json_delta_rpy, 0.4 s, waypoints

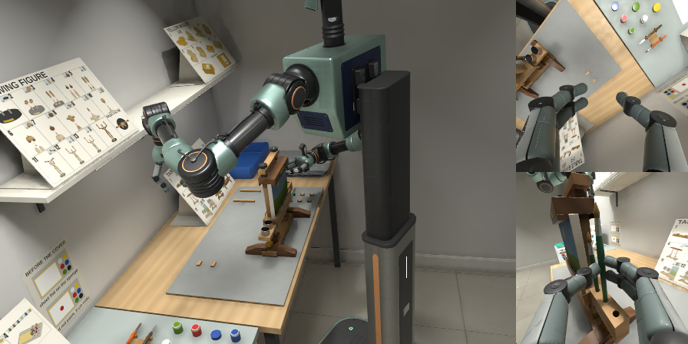R 401 -108 215, 12 99 0, 99 -12 -3, 4, tips 0 -10 145, 12 10 147, -12 11 146. L 409 434 417, 0 0 -100, 35 94 1, 41, tips 0 29 145, 12 -29 147, -12 -28 146. Base. Camera -661 1116 992, 64 -64 -42, -74 -65 -15

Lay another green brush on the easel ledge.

{"right": {"position": {"x": 0.6, "y": 0.0, "z": -10.6}, "grip": 0.00, "thumb": {"thumb_x": 0.0, "thumb_y": 21.6, "thumb_z": -11.9}, "index": {"index_x": 0.0, "index_y": -19.7, "index_z": -9.8}, "middle": {"middle_x": 0.0, "middle_y": -15.4, "middle_z": -7.5}}, "left": {"position": {"x": 0.2, "y": 0.1, "z": -0.1}, "rotation": {"roll": 0.0, "pitch": 0.1, "yaw": 0.0}, "grip": 0.33, "thumb": {"thumb_x": 0.0, "thumb_y": 0.1, "thumb_z": -0.1}, "index": {"index_x": 0.0, "index_y": -0.3, "index_z": -0.3}, "middle": {"middle_x": 0.0, "middle_y": -0.1, "middle_z": -0.1}}}
